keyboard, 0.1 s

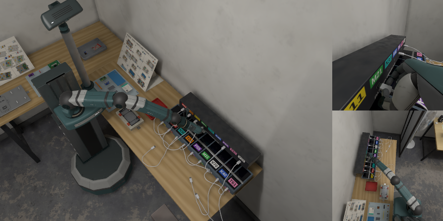R 192 1583 947, 46 78 42, 68 0 -73, 4, tips 18 33 107, 18 59 108, 7 45 63. Base. Camera 1703, -2 82 57, 100 3 0

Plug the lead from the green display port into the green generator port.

> x4 thumb 0 -1 2 index -1 2 2
